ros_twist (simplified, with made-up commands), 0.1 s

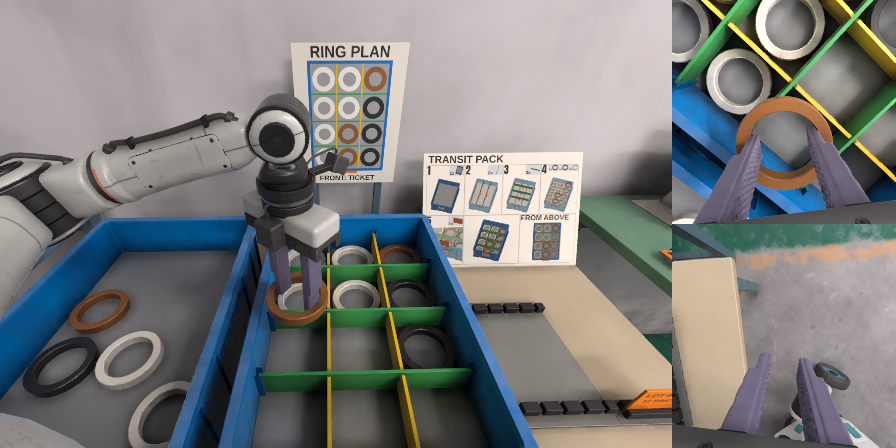R 370 -430 954, 0 0 -100, -96 -29 0, 28. L 402 243 928, 0 1 -100, -17 -99 -1, 48. Base. Camera 148 41 1291, 72 38 -58, 47 -89 0

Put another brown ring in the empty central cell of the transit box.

right_twist: {linear: {x: 0.000, y: 0.000, z: 0.000}, angular: {x: 0.00, y: 0.00, z: 0.00}}
right_gripper: {position: 0.028}
left_twist: {linear: {x: 0.052, y: -0.215, z: -0.019}, angular: {x: 0.00, y: 0.00, z: 0.00}}
left_gripper: {position: 0.051}
cmd_vel: {linear: {x: 0.000, y: 0.000}, angular: {z: 0.00}}
